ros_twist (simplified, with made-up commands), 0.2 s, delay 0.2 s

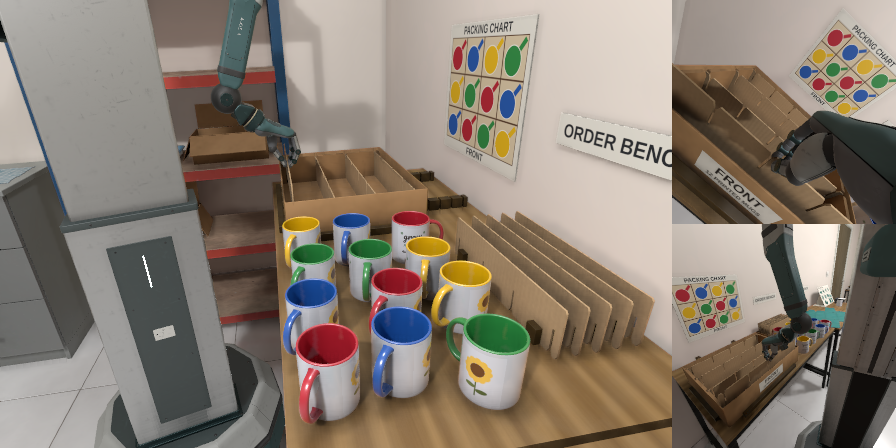R 30 -401 143, 3 -15 -99, -18 -97 14, 0, tips 15 40 123, 21 52 125, 4 51 124. Base. Camera -1057 -108 442, 85 -34 -41, -39 -92 -5

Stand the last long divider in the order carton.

twist: {linear: {x: 0.001, y: -0.001, z: -0.073}, angular: {x: 0.00, y: 0.00, z: 0.00}}
gripper: {position: 0.001}
thumb: {thumb_x: 0.000, thumb_y: 0.000, thumb_z: 0.000}
index: {index_x: 0.000, index_y: 0.000, index_z: 0.000}
middle: {middle_x: 0.000, middle_y: 0.000, middle_z: 0.000}
cmd_vel: {linear: {x: 0.000, y: 0.000}, angular: {z: 0.00}}
